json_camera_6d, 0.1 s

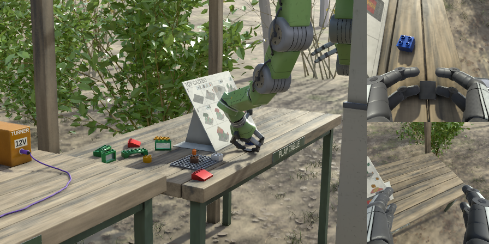R 630 -288 2514, -43 42 80, 84 -12 52, 126, tips 18 -74 147, 18 74 147, -18 74 147, -18 -74 147. L 267 98 2263, 39 65 65, 79 13 -60, 26, tips 18 20 130, 18 -22 130, -18 -22 131, -18 22 131. Base. Camera 585, 0 -98 -21
{"right": {"position": [0.630, -0.288, 2.514], "rotation": [-0.317, -0.900, 0.300, 0.845, -0.125, 0.520], "gripper": 0.126, "thumb": [0.018, -0.074, 0.147], "index": [0.018, 0.074, 0.147], "middle": [-0.018, 0.074, 0.147], "ring": [-0.018, -0.074, 0.147]}, "left": {"position": [0.267, 0.098, 2.263], "rotation": [0.476, -0.746, 0.467, 0.789, 0.128, -0.601], "gripper": 0.026, "thumb": [0.018, 0.020, 0.130], "index": [0.018, -0.022, 0.130], "middle": [-0.018, -0.022, 0.131], "ring": [-0.018, 0.022, 0.131]}, "base": [0.000, 0.000, 0.000]}

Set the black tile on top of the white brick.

{"right": {"position": [0.630, -0.288, 2.513], "rotation": [-0.317, -0.900, 0.299, 0.845, -0.124, 0.520], "gripper": 0.126, "thumb": [0.018, -0.074, 0.147], "index": [0.018, 0.074, 0.147], "middle": [-0.018, 0.074, 0.147], "ring": [-0.018, -0.074, 0.147]}, "left": {"position": [0.267, 0.101, 2.263], "rotation": [0.476, -0.745, 0.468, 0.790, 0.128, -0.600], "gripper": 0.023, "thumb": [0.018, 0.024, 0.130], "index": [0.018, -0.020, 0.129], "middle": [-0.018, -0.020, 0.130], "ring": [-0.018, 0.020, 0.130]}, "base": [0.000, 0.000, 0.000]}
